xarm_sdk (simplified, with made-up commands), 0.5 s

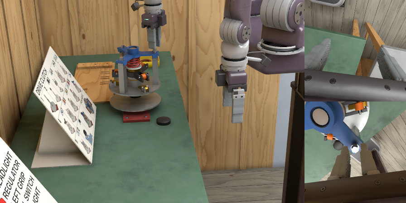R 387 -248 256, -1 0 -100, -58 -82 0, 23. L 230 329 250, 0 0 -100, 0 100 0, 94. Base. Camera 539 1545 856, -7 -90 -42, -100 9 -3
right.set_servo_cartesian([386.9, -247.7, 256.1, 179.9, 0.5, -35.2])
right.set_gripper_position(212)
left.set_servo_cartesian([230.0, 329.5, 250.1, 180.0, -0.1, 180.0])
left.set_gripper_position(850)
base.move(0.0, 0.0, 0.0)

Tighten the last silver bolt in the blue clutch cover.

right.set_servo_cartesian([385.9, -247.2, 245.7, 180.1, 0.4, -29.9])
right.set_gripper_position(4)
base.move(-0.1, 0.1, 0.0)
